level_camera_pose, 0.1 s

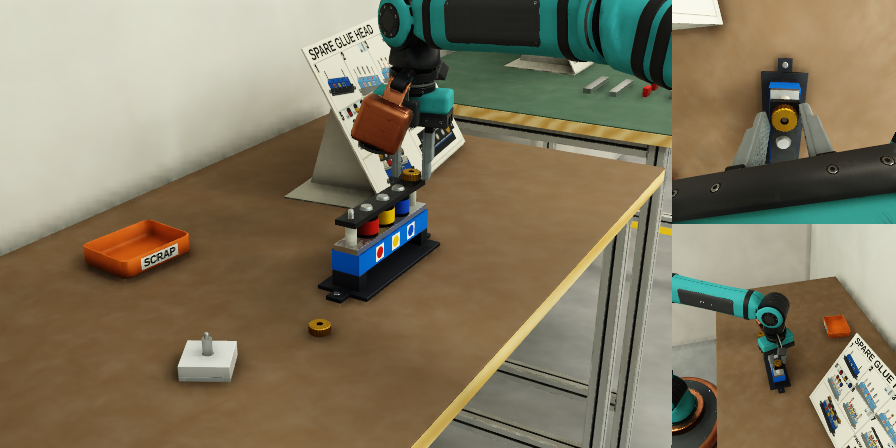R 107 450 1281, 0 100 0, 95 0 -30, 34. Camera 573, 0 39 92, 100 1 0
R527612570500600500595500470034

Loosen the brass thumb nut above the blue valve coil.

R527612570500600500560500420034
